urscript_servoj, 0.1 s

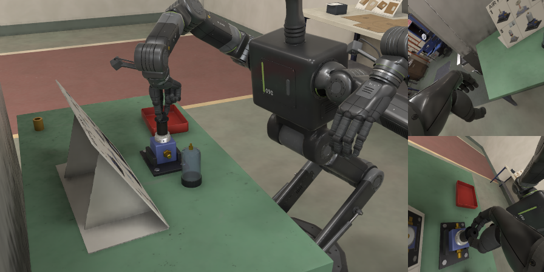R joints 132 -4 -131 58 -38 115 0, 498 -67 160, 0 0 -100, -72 -69 0, 21, tips 15 28 124, 24 64 125, 6 64 125, -10 40 65, -21 39 59. L joints 18 81 44 115 89 -107 20, 350 457 242, 0 0 -100, -100 0 0, 52, tips 15 -13 124, 21 -80 125, 4 -80 125, -12 -81 122, -28 -83 109. Torso joints 184. Base. Camera 1033 918 652, -51 -73 -45, -82 57 0
servoj([2.3087, -0.0759, -2.2881, 1.0081, -0.6702, 2.0127, -0.0035]) # right
rq_move(199) # right
set_thumb([0.015, 0.028, 0.124]) # right
set_index([0.024, 0.064, 0.125]) # right
set_middle([0.006, 0.064, 0.125]) # right
set_ring([-0.010, 0.040, 0.065]) # right
set_little([-0.021, 0.039, 0.059]) # right
servoj([0.3200, 1.4087, 0.7635, 2.0138, 1.5547, -1.8762, 0.3441]) # left
rq_move(117) # left
set_thumb([0.015, -0.013, 0.124]) # left
set_index([0.021, -0.080, 0.125]) # left
set_middle([0.004, -0.080, 0.125]) # left
set_ring([-0.012, -0.081, 0.122]) # left
set_little([-0.028, -0.083, 0.109]) # left
set_torso([0.184])
set_base([0.000, 0.000, 0.0000])

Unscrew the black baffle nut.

servoj([2.3184, -0.0615, -2.2449, 1.0673, -0.7589, 1.9992, -0.1054]) # right
rq_move(242) # right
set_thumb([0.016, 0.042, 0.120]) # right
set_index([0.023, 0.059, 0.124]) # right
set_middle([0.006, 0.058, 0.123]) # right
set_ring([-0.010, 0.040, 0.062]) # right
set_little([-0.020, 0.039, 0.057]) # right
servoj([0.3200, 1.4080, 0.7642, 2.0148, 1.5546, -1.8774, 0.3447]) # left
rq_move(116) # left
set_ring([-0.012, -0.080, 0.122]) # left
set_base([0.000, 0.000, -0.0001])
